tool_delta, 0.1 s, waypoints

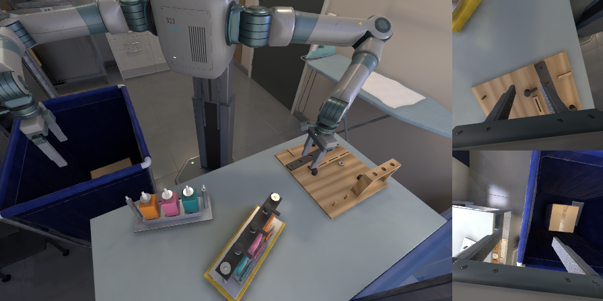R -596 559 504, 0 100 0, -46 0 89, 128. L 366 670 561, 0 100 0, -24 0 97, 62. Base. Camera 789, 1 74 67, 100 -1 0

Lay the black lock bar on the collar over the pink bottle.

R501500500 L420571561500500474500 B500500500
